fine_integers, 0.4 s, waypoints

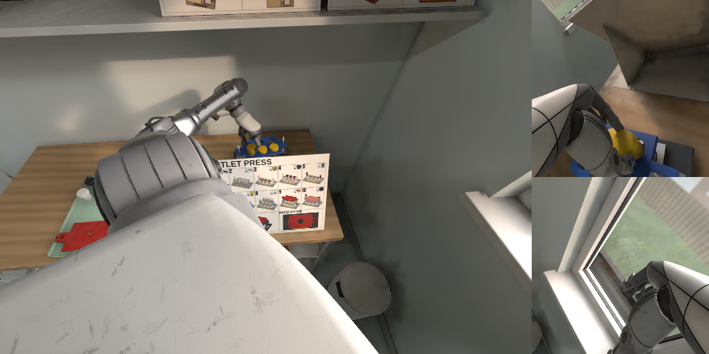R 545 -239 679, 0 0 -100, 100 0 0, 104, tips 9 -10 133, 25 112 135, 7 113 135, -11 113 131. L 400 664 120, 0 0 -100, -46 89 0, 22, tips 14 -24 134, 17 -75 135, 7 -49 67, -12 -46 60. Base. Head 58 53. Camera 96 65 788, 32 51 -80, 84 -54 0
54505,-23945,67852,-22198,-22211,44,10370,877,-990,13310,2489,11226,13491,652,11269,13534,-1137,11310,13134,39995,66399,11985,7479,-30473,6,2201,1419,-2370,13373,1654,-7483,13521,722,-4898,6745,-1154,-4620,6007,0,0,0,10060,9207

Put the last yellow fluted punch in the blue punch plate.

54404,-24016,67886,-22199,-22211,8,10370,878,-985,13311,2491,11221,13493,655,11266,13535,-1140,11305,13136,39878,66441,9718,7535,-30502,-75,2448,1402,-2165,13372,1651,-7660,13523,724,-4867,6810,-1155,-4599,6030,-4,0,0,10059,9206
